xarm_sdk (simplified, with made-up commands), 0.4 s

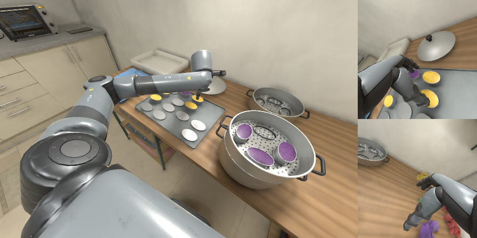R 399 -442 309, 1 0 -100, 90 -43 1, 96, tips 17 -13 122, 29 106 123, 6 107 125, -18 107 121. L 628 219 120, 1 1 -100, -85 -53 -2, 85, tips 17 4 124, 28 -97 125, 6 -97 125, -13 -40 66. Base. Camera 118 38 502, 57 32 -76, 49 -87 0
right.set_servo_cartesian([399.3, -441.7, 309.3, 179.6, 0.0, 64.7])
right.set_gripper_position(850)
right.move_thumb(16.9, -12.7, 121.9)
right.move_index(29.1, 106.0, 123.5)
right.move_middle(5.6, 107.0, 124.6)
right.move_ring(-18.0, 106.8, 121.1)
left.set_servo_cartesian([627.5, 219.2, 120.2, -179.1, -0.2, -58.1])
left.set_gripper_position(750)
left.move_thumb(17.0, 3.8, 123.7)
left.move_index(28.2, -97.3, 125.0)
left.move_middle(5.6, -97.5, 124.9)
left.move_ring(-13.1, -39.9, 66.2)
base.move(0.0, 0.0, 0.0)

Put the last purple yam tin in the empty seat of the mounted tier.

right.set_servo_cartesian([399.6, -441.9, 309.2, 179.7, 0.0, 64.7])
left.set_servo_cartesian([650.1, 254.5, 104.1, -179.3, -0.3, -41.2])
left.move_thumb(17.1, 3.7, 123.8)
left.move_index(28.0, -97.5, 124.9)
left.move_middle(5.6, -97.7, 124.9)
left.move_ring(-13.2, -39.9, 65.4)
